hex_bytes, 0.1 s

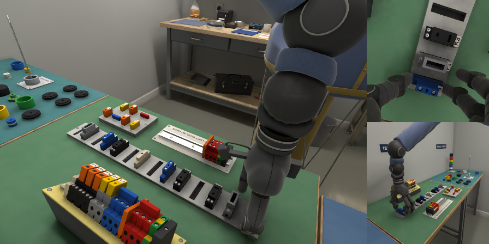R 156 382 249, 0 100 0, 31 0 95, 61, tips 0 -37 177, 15 58 178, -15 34 178. Camera 418, 3 56 83, 100 -5 0

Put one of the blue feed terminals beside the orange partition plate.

800800800800800800B2A800800800800800800800800800
